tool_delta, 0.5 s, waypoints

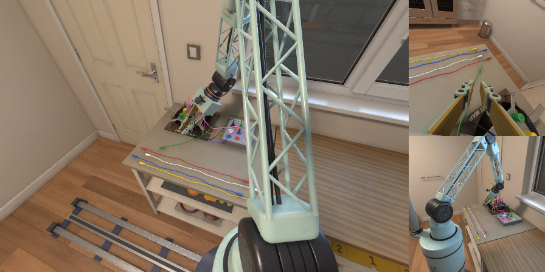R -111 640 698, -60 79 -15, -51 -23 83, 21. Base. Camera 1560, 0 71 71, 100 0 0

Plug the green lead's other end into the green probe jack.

R537514615500527538500 B500500500
